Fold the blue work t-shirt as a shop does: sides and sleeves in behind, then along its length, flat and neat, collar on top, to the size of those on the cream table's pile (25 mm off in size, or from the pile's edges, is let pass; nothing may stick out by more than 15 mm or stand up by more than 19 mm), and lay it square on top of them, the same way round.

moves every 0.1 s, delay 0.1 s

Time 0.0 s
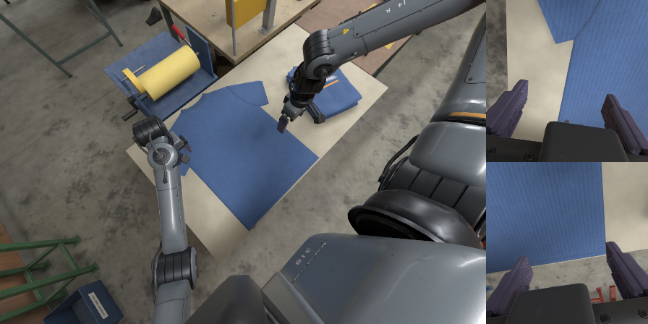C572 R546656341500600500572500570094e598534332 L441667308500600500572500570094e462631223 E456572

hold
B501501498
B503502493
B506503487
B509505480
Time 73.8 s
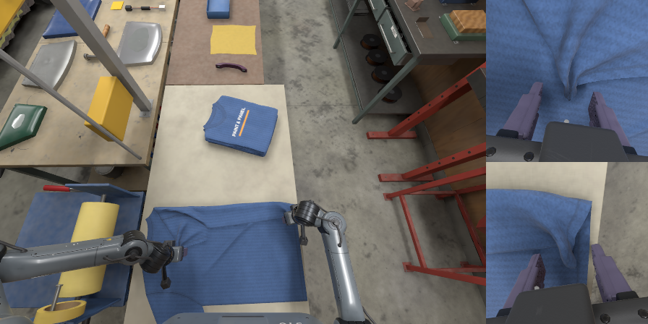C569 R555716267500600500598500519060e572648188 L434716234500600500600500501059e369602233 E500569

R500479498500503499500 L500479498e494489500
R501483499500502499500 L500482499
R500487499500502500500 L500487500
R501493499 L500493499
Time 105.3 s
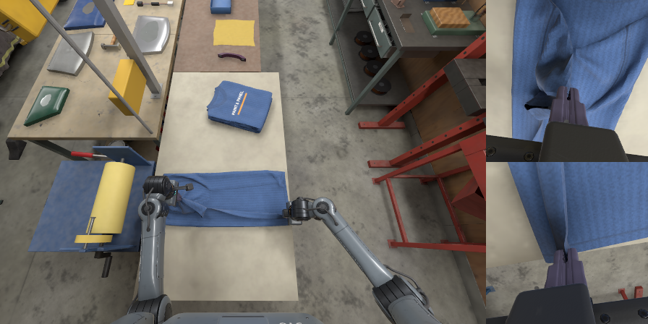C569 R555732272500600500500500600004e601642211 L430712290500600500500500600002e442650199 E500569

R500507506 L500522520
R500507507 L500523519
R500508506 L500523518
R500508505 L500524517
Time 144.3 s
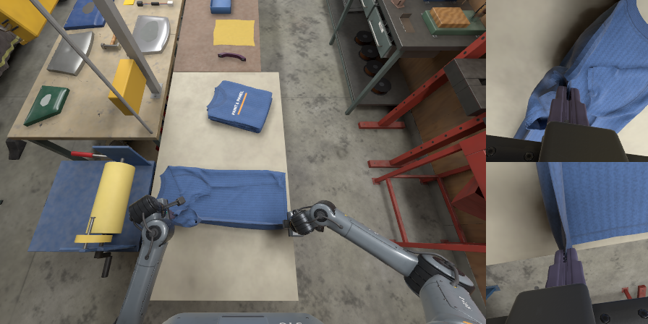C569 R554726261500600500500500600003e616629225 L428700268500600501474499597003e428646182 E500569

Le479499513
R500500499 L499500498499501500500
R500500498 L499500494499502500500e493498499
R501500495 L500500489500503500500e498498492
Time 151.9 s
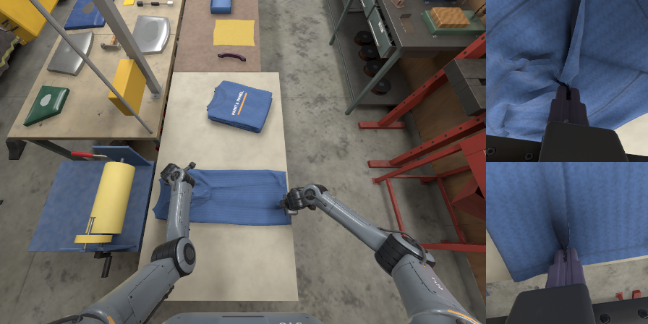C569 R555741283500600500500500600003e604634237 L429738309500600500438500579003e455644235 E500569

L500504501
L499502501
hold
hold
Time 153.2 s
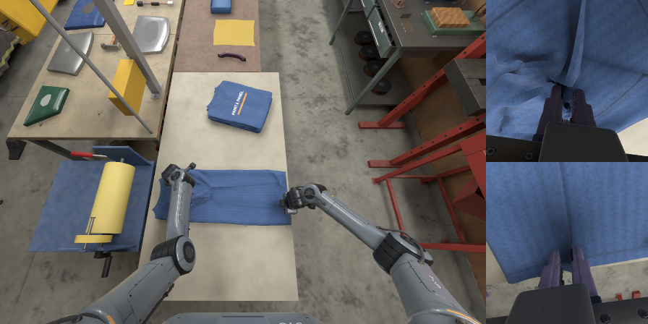C569 R555741284500600500500500600016e603634237 L429740309500600500438500579015e455644236 E500569

R501491502500500499500 L501490502500503500500
R501488502 L501487502500504500500
R500485502 L501484502499504500500
R500482502500500500540 L501482501499505500540
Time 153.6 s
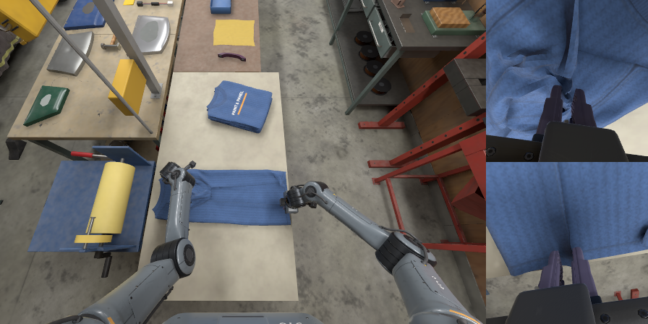C569 R555737284500600500500500600016e604633237 L430735310500600500442500581015e455644235 E500569

R500481503499500500540 L502482501500508500540
R500481504499500500540 L503483500500510500540
R500482505500500500540 L504483500500511500540
R500482505500500500540 L504483500500512500533
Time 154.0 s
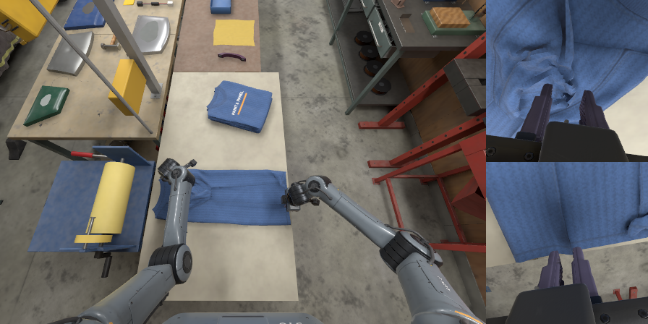C569 R555728286500600500500500600024e606632238 L431727310499600500453500588044e453646231 E500569

R500481505500500500539 L506484499500513500500
R500481506 L506485498499513500500
R500482507 L508485498499513499500
R500482507 L508485498500513499500
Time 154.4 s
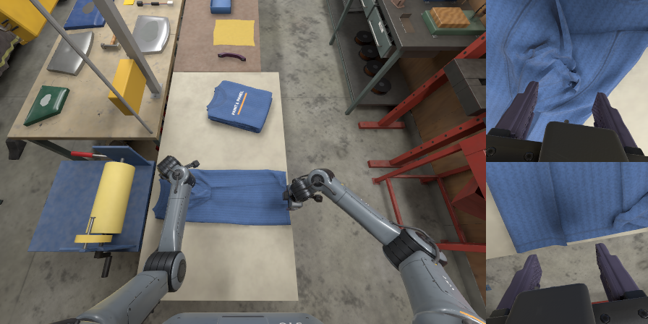C569 R555720288500600500500500600070e607630240 L433720309499600500471500596069e449647227 E500569

R500482507e501493510 L509485498500513500500
R500482508e503490513 L510487497500513500500
R500485508e503490513 L509489497500511500500
R500488505e502492511 L508491497500509500500
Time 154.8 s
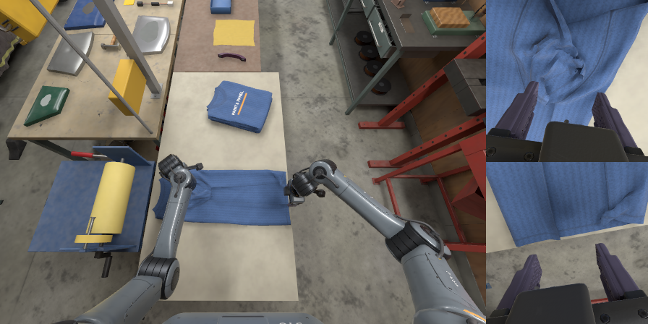C569 R555712292500600500500500600070e608627244 L437714308499600500491500600069e444648224 E500569

R499491504e502493509 L506494498500506500500
R500494503e502494507 L504496498499504500500
R501497502
L501499500500501499500
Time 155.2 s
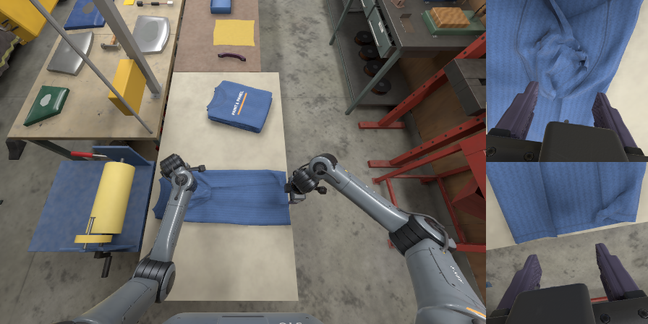C569 R555708293500600500500500600070e609624248 L440711307499600500499500600069e441649222 E500569

R500500500
hold
L500501499500500500524
L501502496
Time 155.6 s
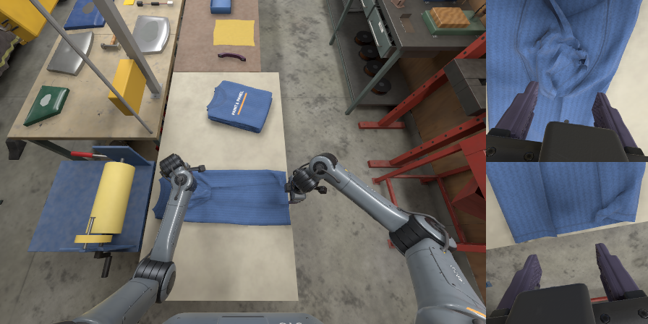C569 R555708294500600500500500600070e609623248 L440711307500600500500500600069e441649222 E500569

L502502492
L504504488
L505505485
L505505484
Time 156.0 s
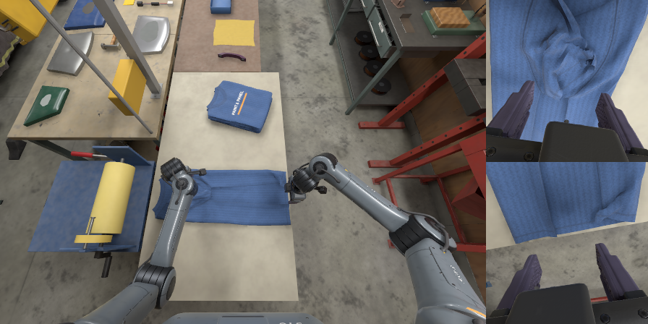C569 R555708294500600500500500600070e609623248 L441712303500600500500500600086e442649219 E500569

L504505484
L504505487
L504504490
L502502495
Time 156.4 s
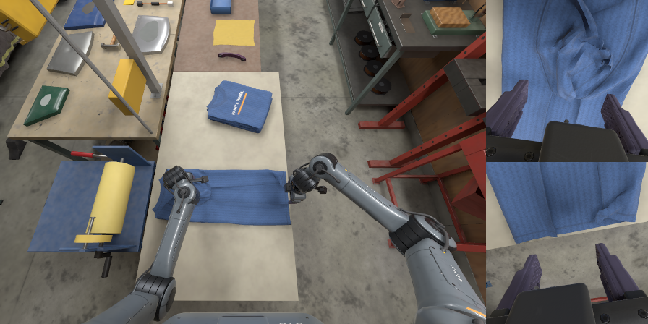C569 R555708293500600500500500600070e609623248 L443714297500600500500500600093e442650212 E500569

hold
hold
hold
L501502500500500500460
L502506499
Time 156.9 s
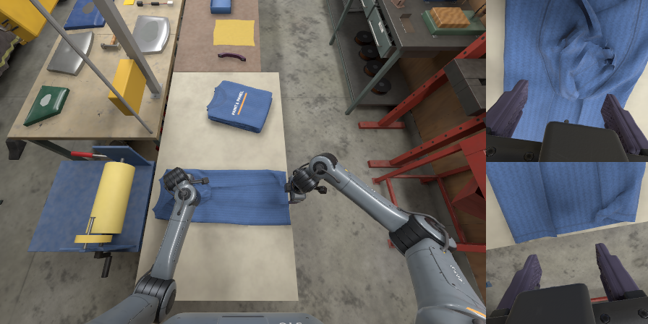C569 R555708294500600500500500600070e609624248 L443715296500600500500500600093e442650211 E500569

L504510498501500500500
L505513497
L506516497501500500500
L505518499
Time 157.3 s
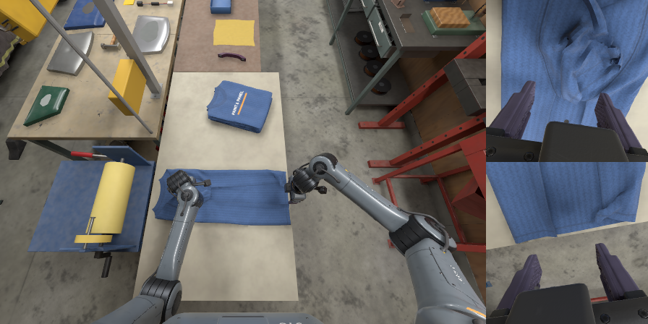C569 R555708293500600500500500600070e609624248 L445720295500600501500499600069e447650210 E500569

L504519498501500500500
L503519499502500500500
L502520499
L501519500
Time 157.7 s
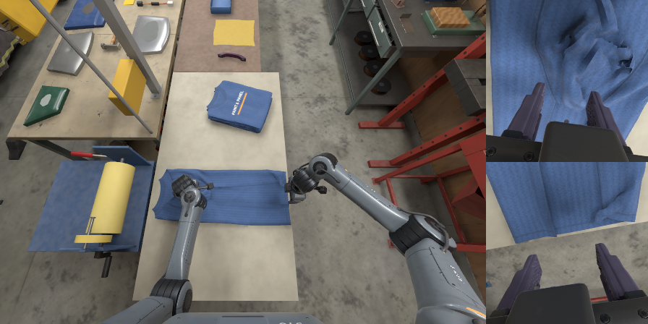C569 R555708293500600500500500600070e609623248 L447728294500600502500498600053e454649210 E500569

L500519500e503499502
L500519500e498500501
L500519499e499500503
L500516500
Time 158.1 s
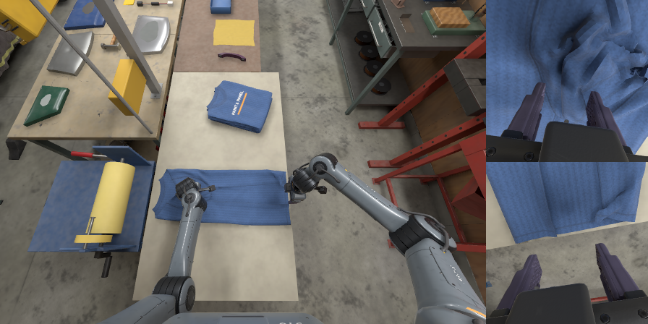C569 R555708293500600500500500600070e609623248 L447737294500600502500498600053e456649211 E500569

L501512500
L500508500
Le497500500
L500501500500500500506
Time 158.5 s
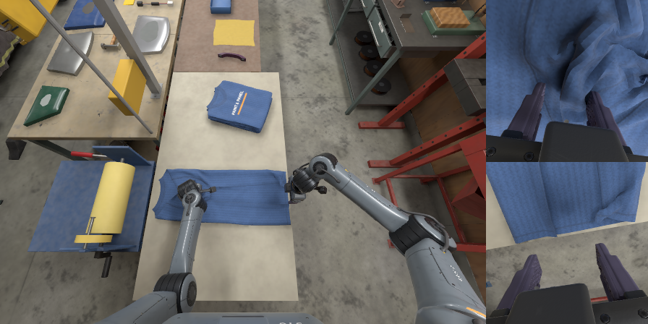C569 R555708294500600500500500600070e609624248 L447742294500600503500497600053e457649213 E500569

L499501501
L500500503500500500511
L500500503
L500500503500500500509
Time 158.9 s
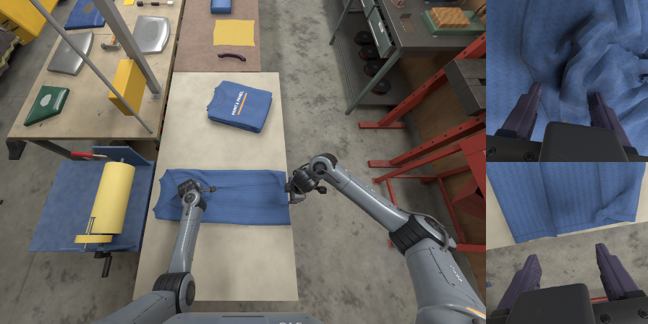C569 R555709294500600500500500600070e609624248 L447742295500600503500497600064e456649214 E500569

L500500503
L500500503500500500505
L500500503
L500500503500500500505
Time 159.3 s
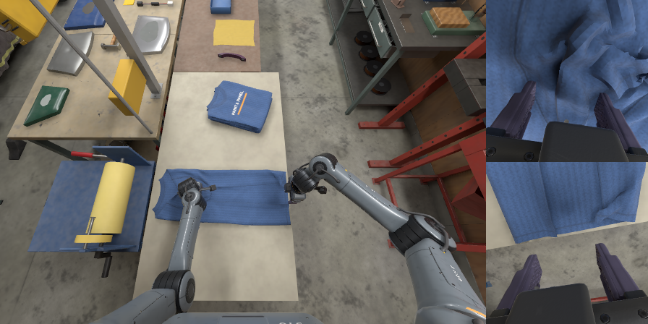C569 R555709294500600500500500600070e609624248 L447742296500600503500497600075e456649215 E500569

L500500503
L500500503500500500506
L500500503
L500500503500500500506
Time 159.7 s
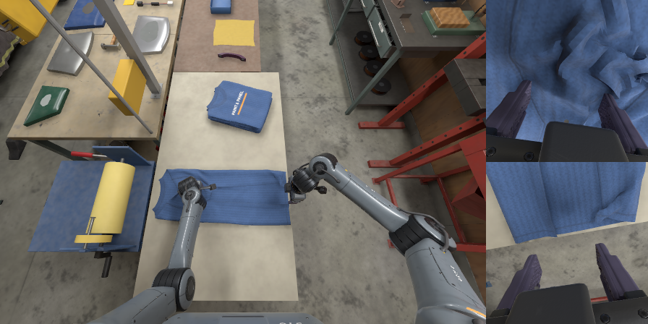C569 R555709294500600500500500600070e609624248 L447742298500600503500497600086e456648216 E500569

L500500503
L500500503
hold
hold
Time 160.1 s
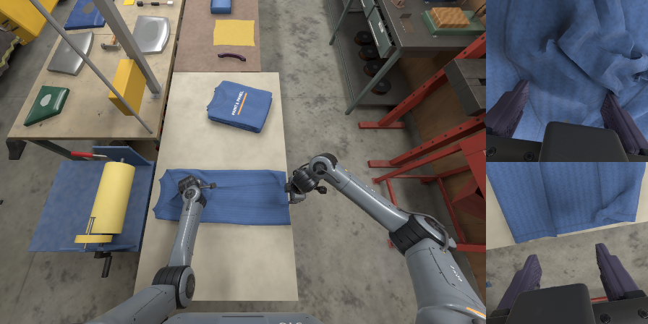C569 R555709294500600500500500600070e609624248 L447742299500600503500497600092e455648218 E500569

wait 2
L500495500
L500489500
L499485500501500500500
L499484500
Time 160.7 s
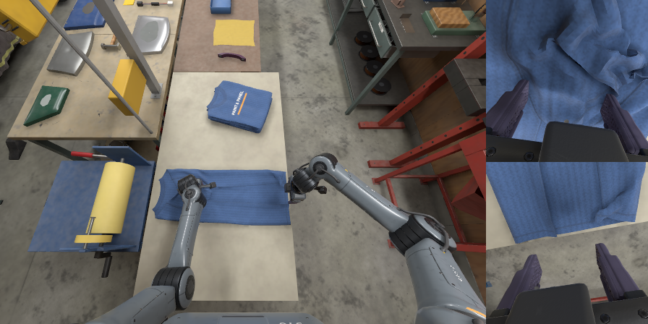C569 R555709294500600500500500600070e609624248 L447740299500600503500497600092e455648217 E500569

L499484500
L498487500500500500474
L494493497
L490498495
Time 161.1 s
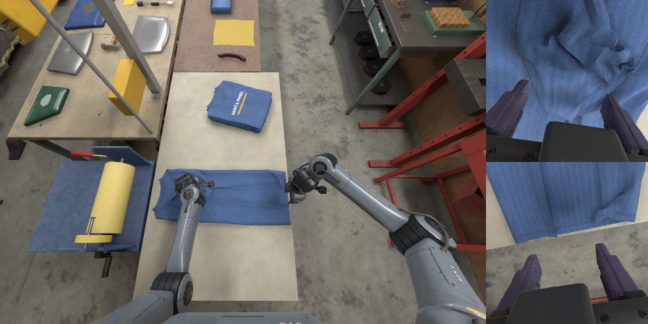C569 R555709294500600500500500600070e609624248 L446733299500600504500496600092e454649214 E500569

L484500492
L480500490
L478500489
L480500491
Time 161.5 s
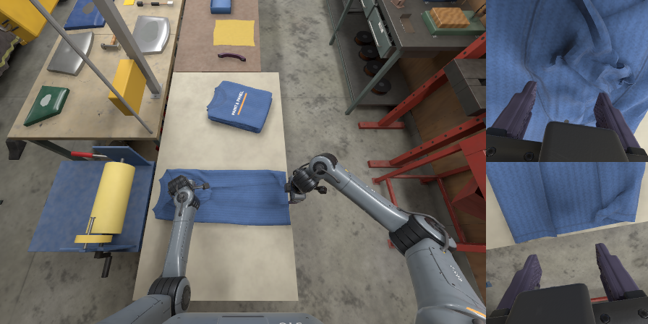C569 R555709294500600500500500600070e609624248 L440732295500600504500496600067e453649211 E500569

L485500493
L490501495
L495505498
L499510500
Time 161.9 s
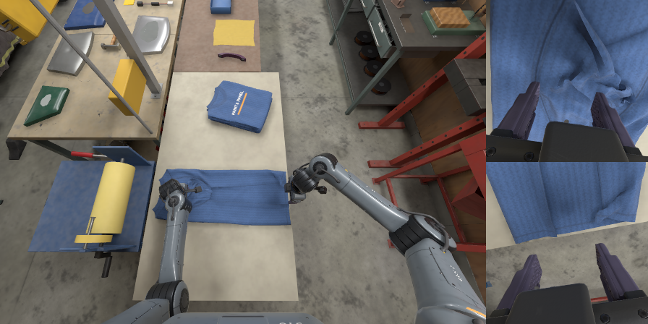C569 R555709294500600500500500600070e609624248 L433732292500600503500497600066e452650208 E500569

L501516500
L501520500
L500517500
L499512500
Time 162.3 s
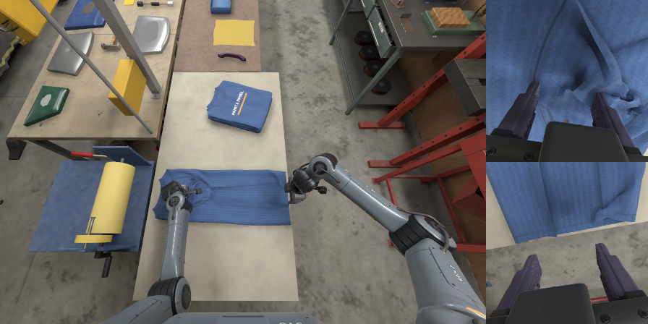C569 R555709293500600500500500600070e609624248 L433739292500600503500497600066e453649211 E500569

L500506500
L500502500500500500505
L500501501
L500501502500500500510
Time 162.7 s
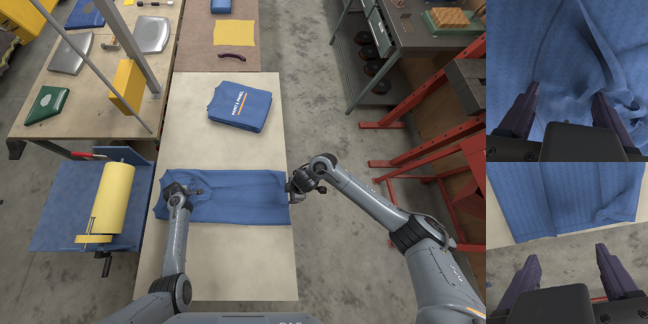C569 R555709294500600500500500600070e609624248 L433742292500600503500497600066e453649212 E500569

L500500503
L500501503500500500507
L500501503
L500500503500500500506
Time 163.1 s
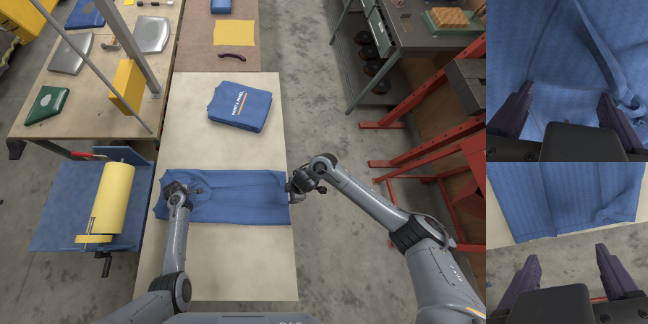C569 R555709294500600500500500600070e609624248 L433742293500600503500497600081e453649213 E500569

L500500503
L500501502500500500505
L500501503
L500501503
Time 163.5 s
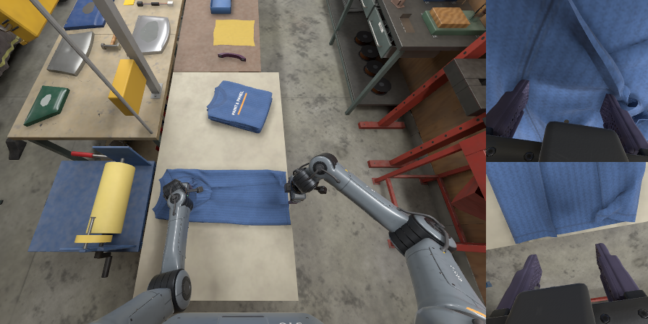C569 R555709294500600500500500600070e609624248 L433742295500600503500497600091e453649215 E500569

hold
R500500500 L500499501
L500493501500500500500
L500486501
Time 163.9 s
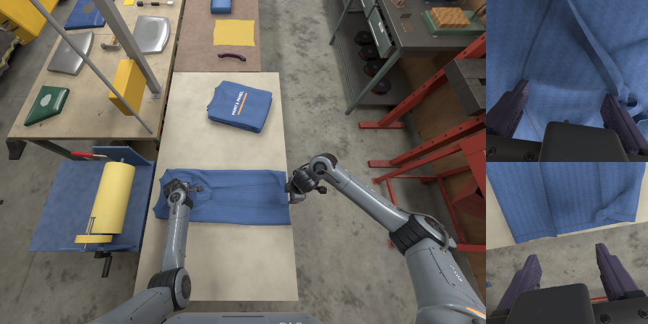C569 R555709294500600500500500600070e609624248 L433742295500600503500497600092e453649215 E500569

L502477501499500500500
L503471501498500500500
L505468503
L507467504499500500500
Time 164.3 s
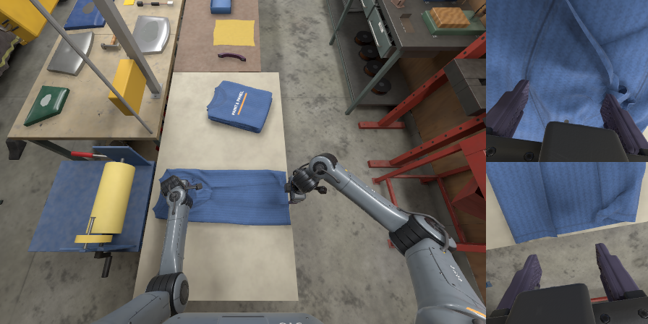C569 R555709293500600500500500600070e609624248 L433732296500600501500499600092e451650213 E500569

L512468504
L514470504
L513476504
L510484503
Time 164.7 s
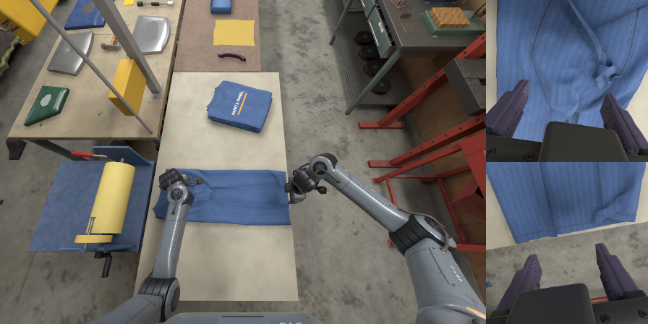C569 R555709294500600500500500600070e609624248 L438718297500600501500499600092e444650211 E500569

L506492502
hold
hold
hold
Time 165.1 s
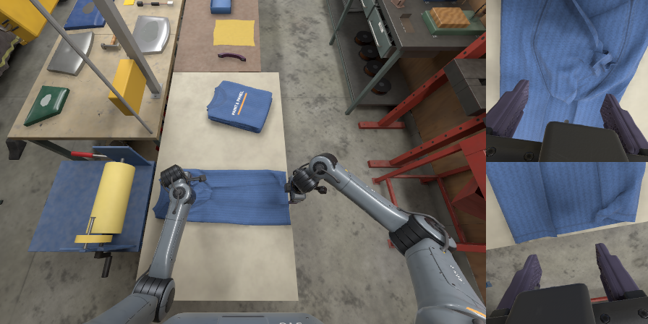C569 R555709293500600500500500600070e609624248 L441714298500600501500499600092e442650211 E500569

L499502502500500500460
L497505505500500500460
L494509508500500500460
L492513510
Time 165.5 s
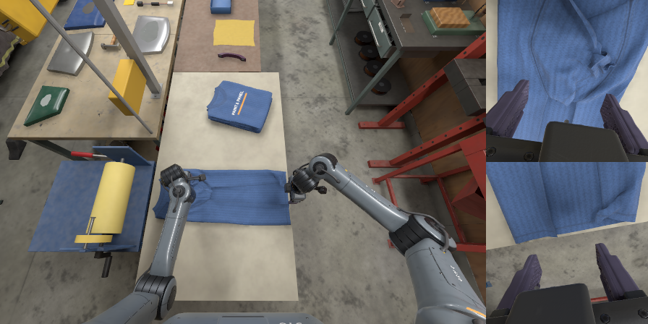C569 R555709293500600500500500600070e609624248 L440715300500600500500500600092e443650213 E500569

L492516511501500500460
L492518510501500500466
L493519509
L494519508
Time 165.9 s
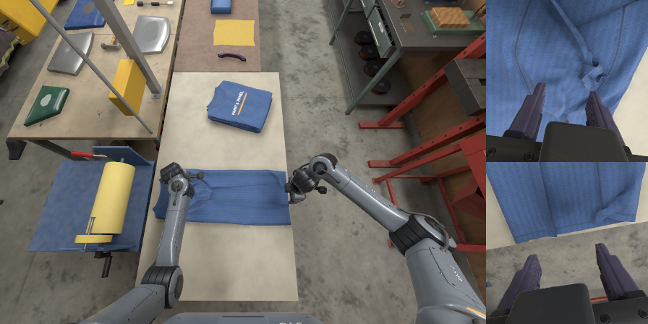C569 R555709293500600500500500600070e609624248 L436723304500600501500499600052e447649218 E500569

L497520505501500500500
L498520502e503499505
L499521501
L499521500
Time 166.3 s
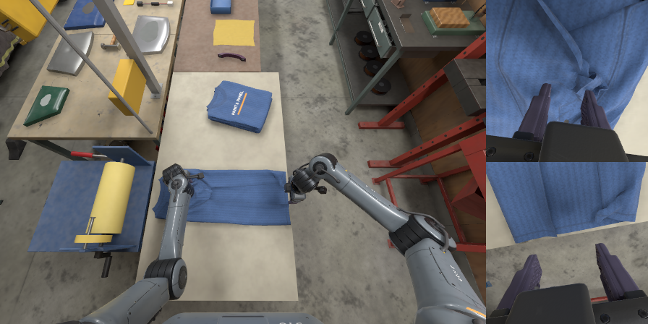C569 R555709293500600500500500600070e609624248 L435732306500600501500499600039e449648222 E500569

L501519500
L500517500
L499514500
L500509500
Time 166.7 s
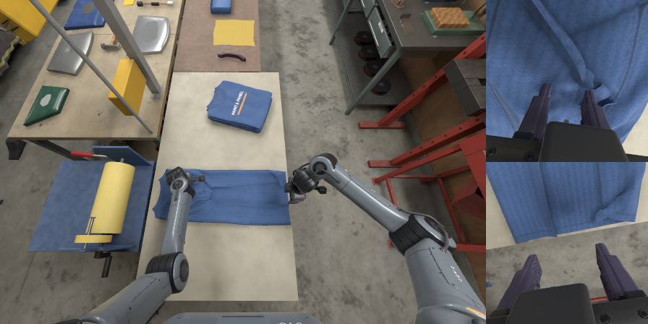C569 R555709293500600500500500600070e609624248 L435740306500600501500499600039e450647226 E500569

L500504500
L500502500500500500506
L500501502
L500500503500500500513
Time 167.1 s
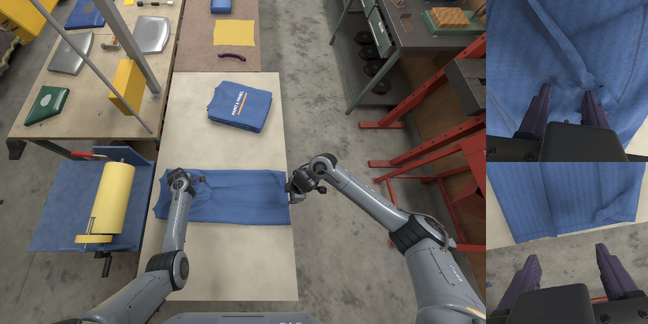C569 R555709293500600500500500600070e609624248 L435742306500600501500499600040e451647227 E500569

L500500503
L500501503500500500519
L500501504
L500500504500500500507
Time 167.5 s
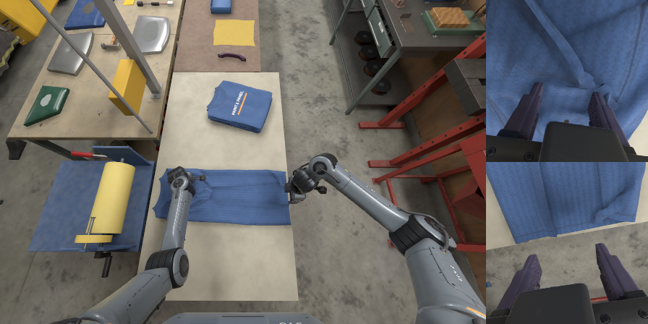C569 R555709294500600500500500600070e609624248 L435742308500600501500499600058e450647229 E500569

L500500504
L500501503500500500506
L500501503
L500500503500500500507
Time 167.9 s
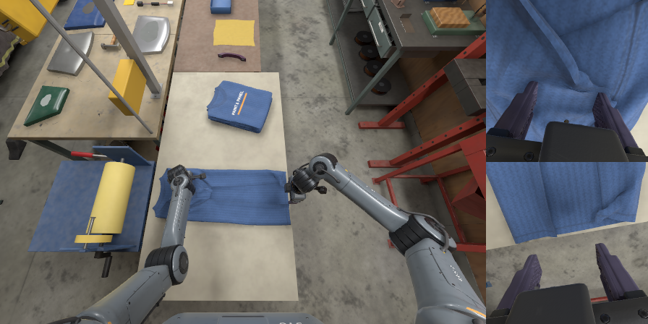C569 R555709294500600500500500600070e609624248 L435742309500600501500499600071e450646231 E500569

L500500504
L500501504500500500506
L500501504
L500500503500500500506
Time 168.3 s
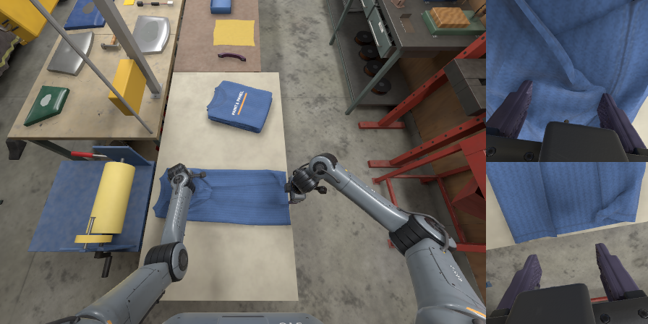C569 R555709294500600500500500600070e609624248 L435742311500600501500499600083e450646232 E500569

L500500503
L500501503
hold
L500499501
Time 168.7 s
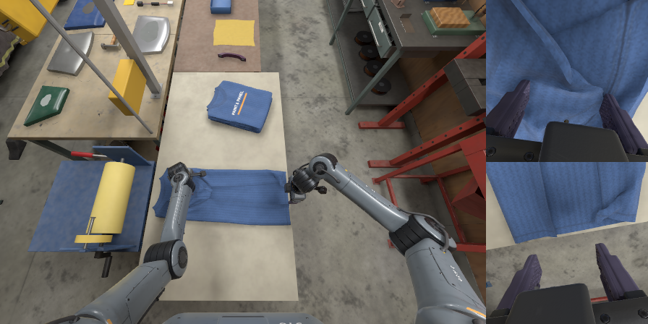C569 R555709293500600500500500600070e609624248 L435742312500600501500499600089e449645234 E500569

L501493500
L501486500
L501477500499500500500
L502471498
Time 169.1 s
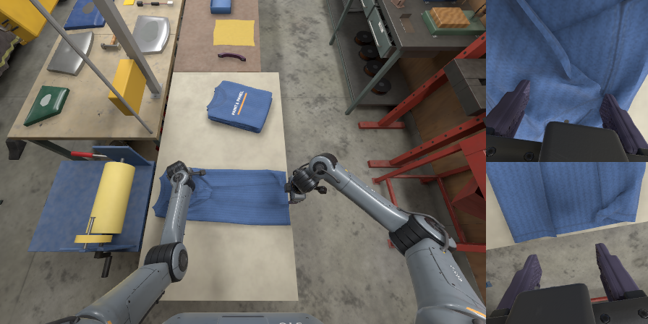C569 R555709293500600500500500600070e609624248 L435737312500600501500499600089e450646232 E500569

L504468497499500500500
L506468494
L508468493
L510470490
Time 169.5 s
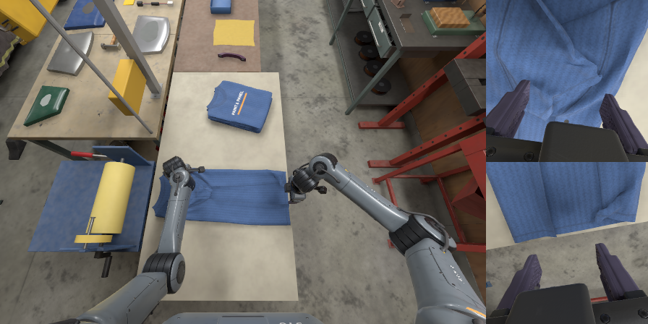C569 R555708294500600500500500600070e609624248 L437723311500600500500500600089e448648226 E500569

L510476490
L508483493
L504491497
hold
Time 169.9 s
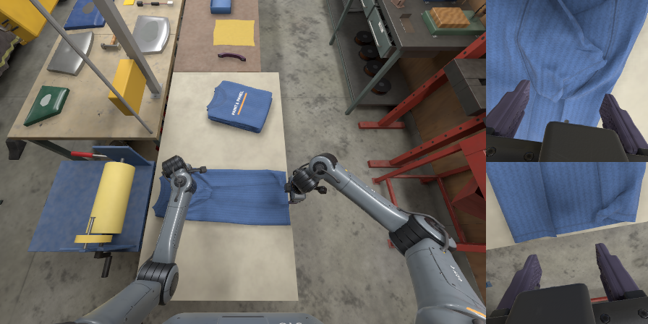C569 R555709293500600500500500600070e609624248 L441713307500600500500500600089e443649221 E500569

hold
hold
B501498503
B501494510
L501500500 B501489517
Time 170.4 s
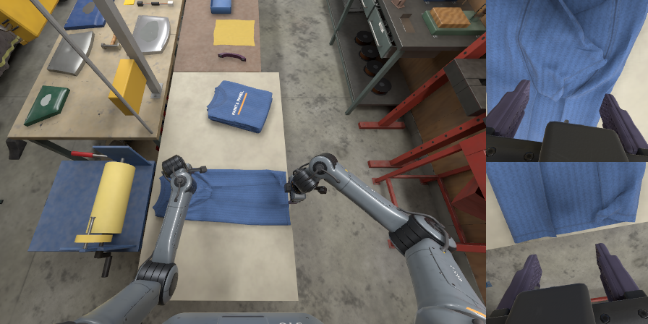C569 R555709293500600500500500600070e609624248 L441713307500600500500500600089e443649221 E500569

B501484523
B502479530
B503475536
B503471542
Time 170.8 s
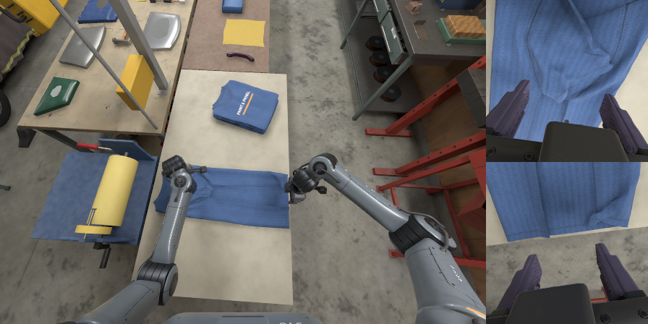C569 R555709293500600500500500600070e609624248 L441713307500600500500500600089e443649220 E500569

B504467548
B505464553
B505461558
B505457563
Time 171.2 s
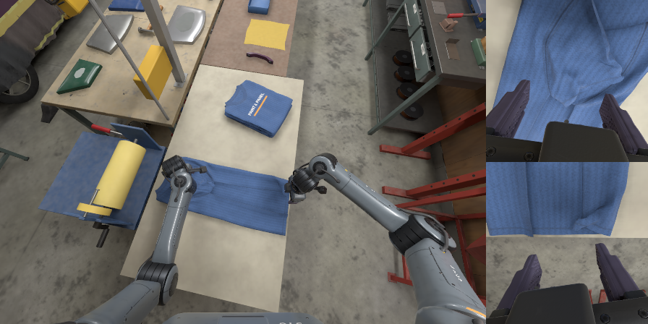C569 R555709293500600500500500600070e609624248 L441713307500600500500500600089e443649220 E500569

B506454567
B507452571
B507450574
B508448577
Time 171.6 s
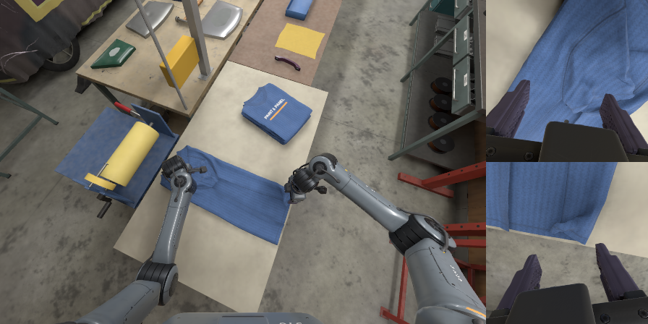C569 R555709293500600500500500600070e609624248 L441713307500600500500500600089e443649220 E500569

B508447579
B508446581
B508445582
B508444582
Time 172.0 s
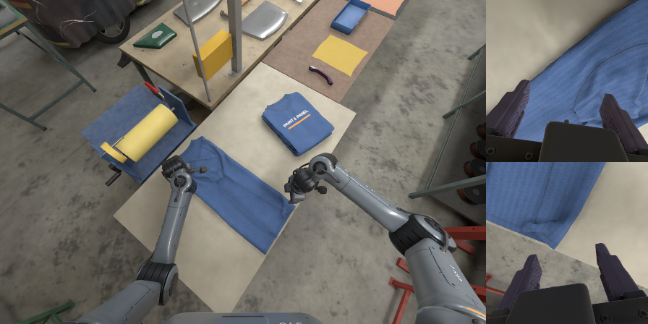C569 R555709294500600500500500600070e609624248 L441713307500600500500500600089e443649220 E500569

B509444582
B509445582
B508446581
B507447579
